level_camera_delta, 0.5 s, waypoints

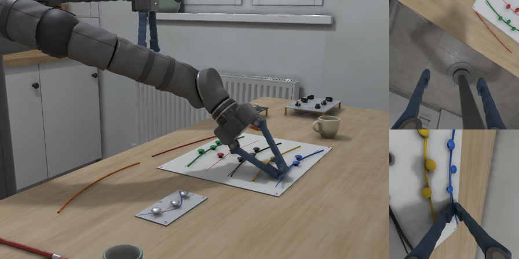R 187 345 923, 66 66 -37, 65 -74 -16, 0. L -141 132 1396, 0 100 0, -19 0 -98, 124. Camera 1165, 0 26 96, 100 -1 0

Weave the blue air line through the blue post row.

R500492500500500500516 L500500500
